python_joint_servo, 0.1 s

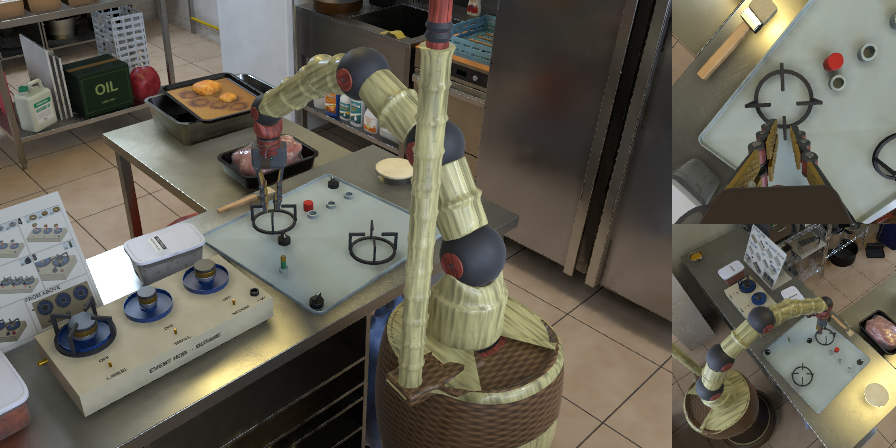R joints -6 33 25 67 0 55 38, 732 79 977, 1 0 -100, -53 -85 0, 20. Torso joints 254. Camera -733 832 1960, 70 -46 -54, -55 -84 1
arm.servo_j([-0.110, 0.576, 0.429, 1.165, 0.000, 0.959, 0.667])
arm.gripper.move(0.020)
torso.move(0.254)

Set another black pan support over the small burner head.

arm.servo_j([-0.110, 0.593, 0.436, 1.160, 0.000, 0.942, 0.668])
